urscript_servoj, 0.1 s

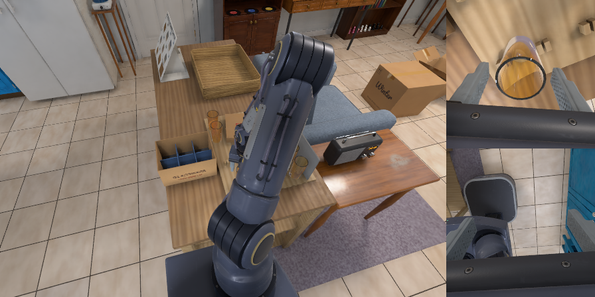R joints -10 4 -2 63 -22 114 -1, 371 -318 594, 0 0 -100, 0 -100 0, 110. L joints 29 29 -47 121 38 23 -42, 179 496 112, 0 0 -100, 87 -50 0, 74. Torso joints 582. Base. Head 76 52. Camera -10 74 829, 15 60 -78, 97 -25 0
servoj([-0.1722, 0.0735, -0.0404, 1.0986, -0.3771, 1.9904, -0.0191]) # right
rq_move(0) # right
servoj([0.5034, 0.5075, -0.8262, 2.1190, 0.6592, 0.3950, -0.7273]) # left
rq_move(83) # left
set_torso([0.582])
set_base([0.000, 0.000, 0.0000])
set_head([1.3216, 0.9015])

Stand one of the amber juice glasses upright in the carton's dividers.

servoj([0.4982, 0.5094, -0.8301, 2.1161, 0.6569, 0.3986, -0.7215]) # left
rq_move(176) # left
